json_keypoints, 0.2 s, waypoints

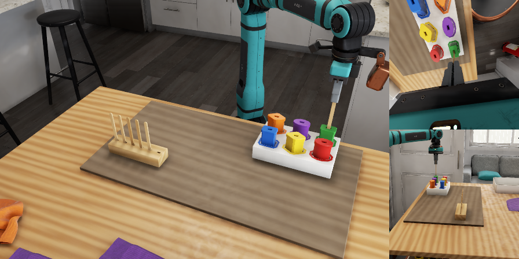R 340 424 1093, 0 0 -100, -98 -21 0, 2. Camera 1287 686 1652, -62 -52 -59, -62 78 -4
{"arm": {"points": [339.7, 424.4, 1213.2, 350.6, 426.7, 1093.2, 328.9, 422.0, 1093.2]}}

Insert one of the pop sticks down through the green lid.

{"arm": {"points": [339.7, 424.7, 1176.0, 349.3, 426.9, 1056.0, 329.7, 422.7, 1056.0]}}
